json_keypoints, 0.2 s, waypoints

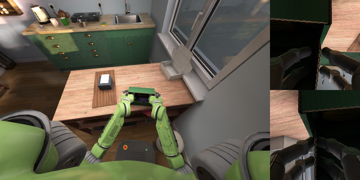R 501 -112 907, 82 -1 -57, 4 100 4, 0, tips 19 -5 146, 18 7 146, -18 6 146, -18 -7 146. L 501 91 905, 82 0 -57, -3 100 -4, 15, tips 18 18 146, 18 -14 146, -18 -15 147, -18 16 147. Base. Camera 103 6 1533, 57 5 -82, 9 -100 0
{"right": {"points": [402.7, -110.3, 975.5, 500.5, -121.8, 906.3, 501.4, -101.8, 907.1], "thumb": [18.7, -5.2, 146.0], "index": [18.4, 7.1, 145.8], "middle": [-18.4, 5.9, 145.9], "ring": [-18.4, -6.6, 145.6]}, "left": {"points": [402.9, 91.0, 973.6, 500.7, 108.5, 904.0, 501.6, 73.2, 905.4], "thumb": [18.5, 17.6, 146.5], "index": [18.4, -13.8, 146.2], "middle": [-18.4, -14.6, 146.9], "ring": [-18.4, 16.0, 146.6]}, "base": [0.0, 0.0, 0.000]}

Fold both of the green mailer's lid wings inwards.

{"right": {"points": [402.8, -110.4, 976.1, 500.4, -122.3, 906.5, 501.2, -101.8, 907.2], "thumb": [18.6, 19.9, 130.7], "index": [18.4, -27.2, 123.5], "middle": [-18.4, -26.6, 124.4], "ring": [-18.4, 26.3, 123.4]}, "left": {"points": [382.8, 92.9, 993.4, 480.3, 111.7, 923.5, 481.5, 75.2, 925.0], "thumb": [18.5, 16.6, 146.5], "index": [18.4, -15.0, 146.2], "middle": [-18.4, -15.1, 146.9], "ring": [-18.4, 16.8, 147.0]}, "base": [0.5, 0.6, 0.000]}
